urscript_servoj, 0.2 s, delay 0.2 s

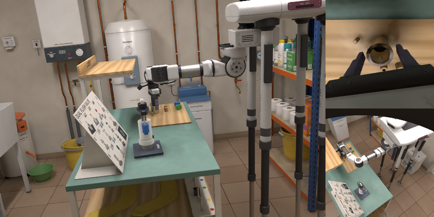R joints -12 90 96 94 91 83 -102, 682 -314 52, 1 0 -100, 33 -95 1, 76. Torso joints 678. Base. Camera 483 1548 572, 8 -96 -28, -99 -5 -10
servoj([-0.2009, 1.5739, 1.6821, 1.6439, 1.5832, 1.4544, -1.7755])
rq_move(78)
set_torso([0.678])
set_base([0.000, 0.000, 0.0000])

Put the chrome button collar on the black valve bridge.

servoj([-0.2006, 1.5702, 1.6865, 1.6425, 1.5872, 1.4499, -1.7749])
rq_move(138)
set_base([0.000, 0.000, 0.0001])
